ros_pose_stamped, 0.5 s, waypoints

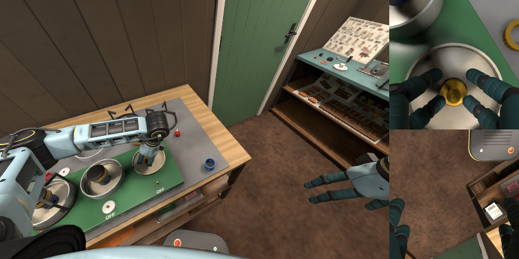R 274 -349 219, -1 0 -100, 0 100 0, 112, tips 19 -66 131, 19 66 131, -19 66 131, -19 -66 131. L 397 241 77, -2 39 -92, 100 6 0, 27, tips 19 21 131, 19 -21 131, -19 -18 129, -19 19 130. Base. Camera 129 8 612, 63 7 -77, 11 -99 0
right_pose: {position: {x: 0.2744, y: -0.3487, z: 0.2192}, orientation: {x: 0.000, y: -1.000, z: -0.001, w: 0.003}}
right_gripper: {position: 0.1117}
right_thumb: {thumb_x: 0.0186, thumb_y: -0.0659, thumb_z: 0.1311}
right_index: {index_x: 0.0186, index_y: 0.0657, index_z: 0.1312}
right_middle: {middle_x: -0.0186, middle_y: 0.0657, middle_z: 0.1312}
right_ring: {ring_x: -0.0186, ring_y: -0.0657, ring_z: 0.1312}
left_pose: {position: {x: 0.3974, y: 0.2412, z: 0.0774}, orientation: {x: -0.671, y: -0.713, z: -0.139, w: 0.147}}
left_gripper: {position: 0.0266}
left_thumb: {thumb_x: 0.0187, thumb_y: 0.0215, thumb_z: 0.1312}
left_index: {index_x: 0.0186, index_y: -0.0213, index_z: 0.1314}
left_middle: {middle_x: -0.0186, middle_y: -0.0183, middle_z: 0.1294}
left_ring: {ring_x: -0.0186, ring_y: 0.0188, ring_z: 0.1299}
base: {forward: 0.0000, left: 0.0000, turn_left: 0.000}

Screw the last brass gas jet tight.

right_pose: {position: {x: 0.2742, y: -0.3486, z: 0.2192}, orientation: {x: 0.000, y: -1.000, z: 0.000, w: 0.003}}
left_pose: {position: {x: 0.4042, y: 0.2310, z: 0.0717}, orientation: {x: -0.179, y: -0.981, z: -0.013, w: 0.077}}
left_gripper: {position: 0.0265}
left_middle: {middle_x: -0.0186, middle_y: -0.0208, middle_z: 0.1304}
left_ring: {ring_x: -0.0186, ring_y: 0.0209, ring_z: 0.1312}
base: {forward: -0.0001, left: 0.0002, turn_left: 0.000}
